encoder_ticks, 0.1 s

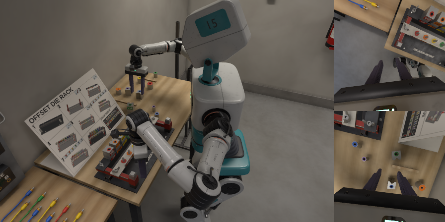R joints 90 64 -81 101 -86 94 -36, 461 -321 105, 3 9 -100, 96 -28 1, 58. L joints 127 76 -103 122 -70 104 -122, 336 335 192, 0 -1 -100, 18 -98 1, 47. Torso joints 311. Base. Camera 198 962 1004, 5 -77 -63, -100 -5 -1
3070,2772,1123,3201,1075,3114,1639,58,3494,2911,875,3436,1255,3235,661,47,311,0,0,2048

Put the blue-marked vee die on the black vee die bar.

3059,2805,1107,3165,1041,3125,1560,58,3492,2912,874,3438,1252,3234,661,47,313,0,0,2048
